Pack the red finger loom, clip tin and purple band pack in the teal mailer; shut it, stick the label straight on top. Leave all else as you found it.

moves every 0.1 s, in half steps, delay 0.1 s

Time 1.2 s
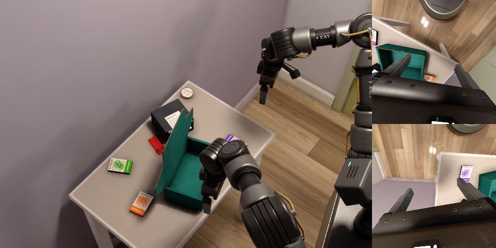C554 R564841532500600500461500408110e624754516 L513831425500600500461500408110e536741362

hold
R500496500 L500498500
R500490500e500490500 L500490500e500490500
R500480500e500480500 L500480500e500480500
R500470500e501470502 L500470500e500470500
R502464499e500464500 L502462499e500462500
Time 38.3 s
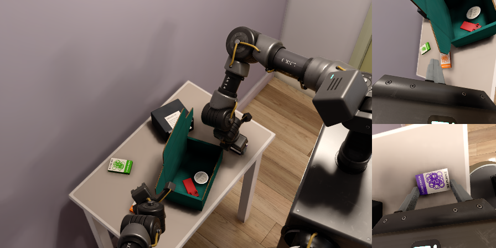C554 R535883501516595527581503442078e539773521 L461841434486569571552566446000e456759333

R501484502
R498460501501496497497
R480430496500486500500
R463414489498476501500
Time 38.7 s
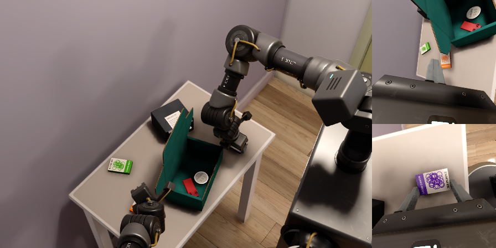C554 R534880501517595527582502443078e539771522 L461841434486569571552566446000e456759333

R446410480496468502500
R435418472494464501500
R430436457496462500500
R426456441497460499500
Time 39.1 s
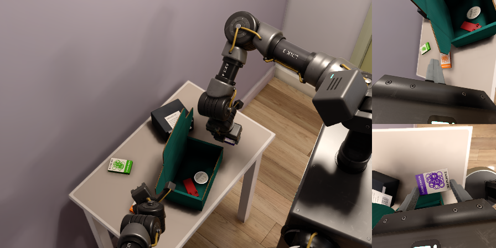C554 R525862497510596527592502460077e536757520 L461841434486569571552566446000e456759333

R427482433502460499500e445480429
R431500436504462498500
R436512447504462500500 L500500500
R441516458505464502500
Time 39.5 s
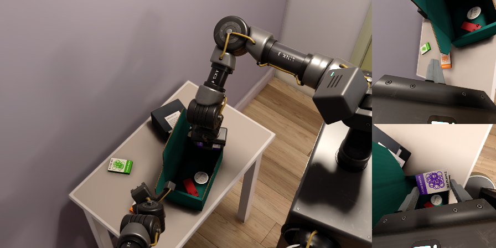C554 R510857485503596529599501487077e526752507 L461841434486569571552566447000e456758333

R455512473506472504500
R469508482504480503500
R485504492501490502500
R496502497501496502500
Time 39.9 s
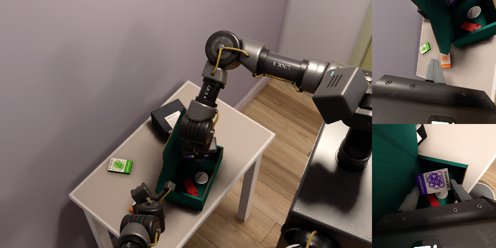C554 R500860479496594533600502508077e521755498 L461841434486569571552566446000e456759333

hold
R500500500
hold
R500508500
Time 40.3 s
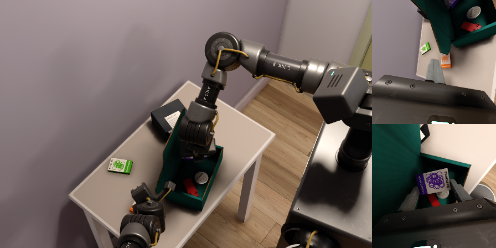C554 R500860478494594533600502510077e520755497 L461841434486569571552566446000e456759333

R500526500500498500500
R500552500500496500500
R500576500500496500500
R500582500500496500500
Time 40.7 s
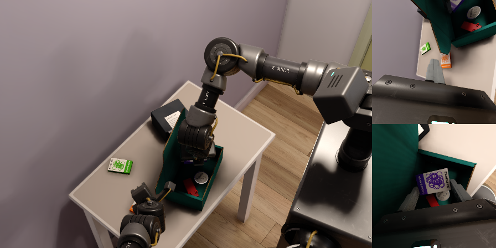C554 R500867478494594533599502511077e520759497 L461841434486569571552566446000e456759333

R500572500500496500500e510568497
R500552500e513556503
R500536500
R500522500
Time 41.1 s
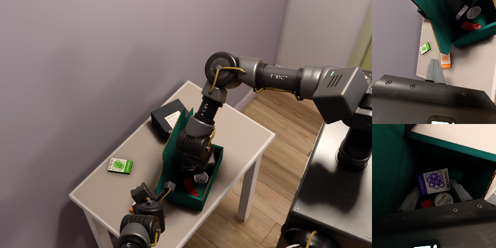C554 R499881478494594533599502513077e522772495 L461841434486569571552566446000e456758333

R500510500
R502504499500500500512
hold
hold
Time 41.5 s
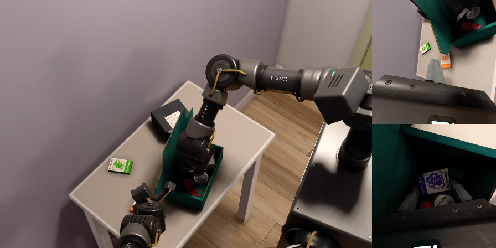C554 R499882478493594533599502513078e522775495 L461841434486569571552566446000e456759333

hold
hold
hold
hold
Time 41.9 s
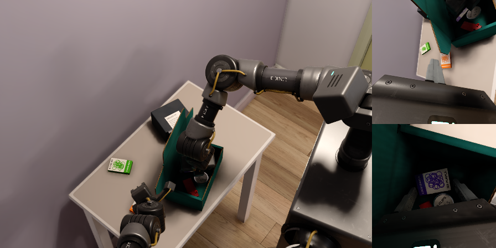C554 R500883478494594533599502513090e522775495 L461841434486569571552566446000e456759333

hold
R500482500
R500460500
R500432500
R500414500498500501460
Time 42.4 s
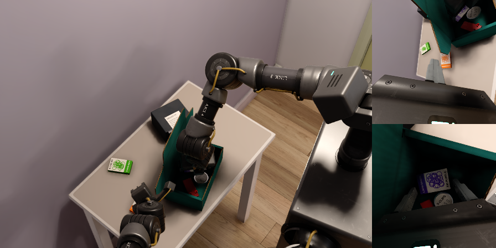C554 R500879478494594533599502513090e522772496 L461841434486569571552566446000e456759333

R507416496493502499460
R516434492488504499460
R526462485479508497460e522468545
R533482481472512498460e531482554
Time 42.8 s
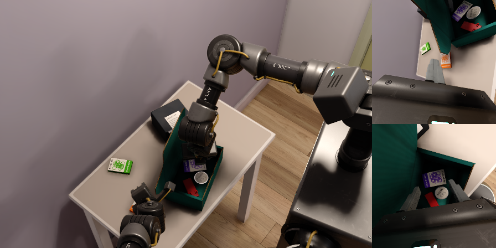C554 R501863477494596529599503512064e523761502 L461841434486569571552566446000e456759333

R539492474467514496460
R541492471465512497460
R542496468465512497466
R543500470467512496500
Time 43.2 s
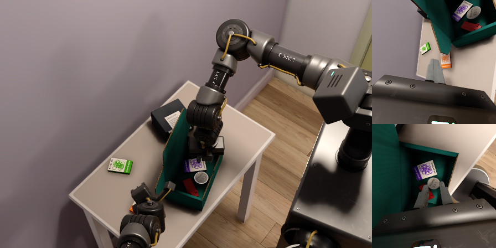C554 R508860472497600508600503503020e531759514 L461841434486569571552566446000e456759333

R535504476474510497500
R525504483483506497500
R513502491490502498500
hold
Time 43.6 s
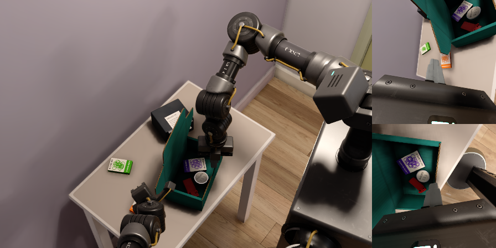C554 R515861467499600490600501496000e539763523 L461841434486569571552566446000e456759333

hold
hold
R502510499500502500500
R501522497498504501500 L501502502
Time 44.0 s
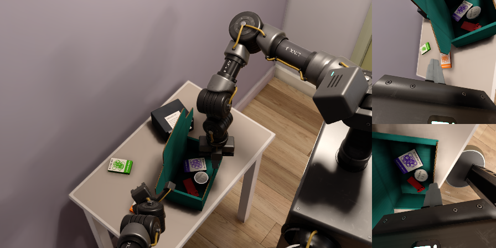C554 R516861467499599488600500496000e540763524 L461841434486569571552566446000e456759333

R501526497 L498512514
R500524500 L497524530501498497500
R500522500 L498536546501496497500
R500520500 L501542551501496497500
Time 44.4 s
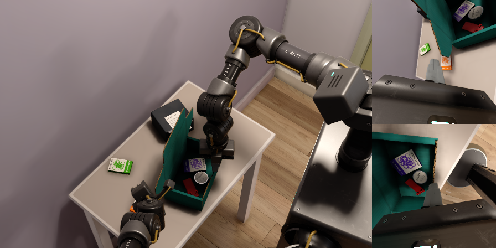C554 R516865467499599487600501494000e540767524 L461845438486569571553566447000e456761336

R502522499499500498500 L511536537
L522526514503498496500
L540514487
L556506473502498499500
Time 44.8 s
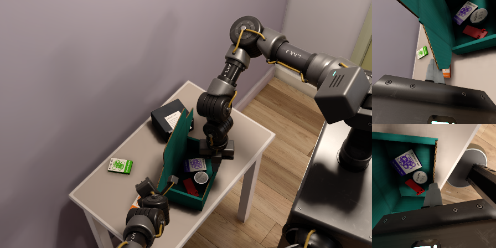C554 R516865467499599488600501494000e540767523 L464851443485568572555566449000e456767343

L568502480503496501500
L573500495504496498500e504520507
L573498517504496498500
L563496538504496498500
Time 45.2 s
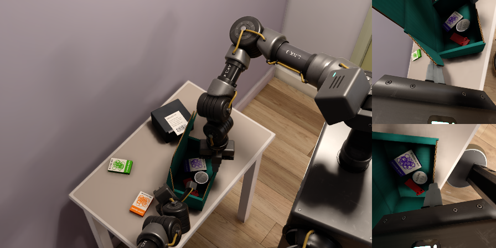C554 R516865466499599488600500494000e540767523 L478851440484567573557567452000e457772341

L549494558504496498500
L530492570505496497500
L506494571
L489498563504498498500
